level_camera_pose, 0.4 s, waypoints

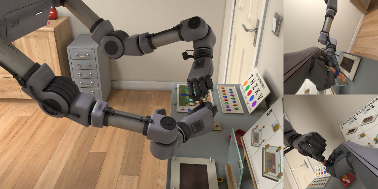R 189 519 835, 28 19 94, 90 -40 -19, 8, tips 15 34 124, 21 58 125, 5 57 125, -12 43 56, -28 40 51. L 186 498 845, 25 92 -31, 53 14 83, 2, tips 15 -34 108, 22 -57 109, 5 -44 72, -11 -40 64, -27 -38 57. Base. Camera 712, -1 49 87, 100 3 0
R547630459528519594590460481008t500500500i500500500m500500500r500500500l500500500 L546625461525592469553514583002t500500500i500500500m500500500r500500500l500500500 B500500500

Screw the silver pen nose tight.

R547630459528519594590460481000t503535483i499485494m500481489r500499500 L546625461525592469584496554000t502485492i499515491m500500495r500500495l500500498
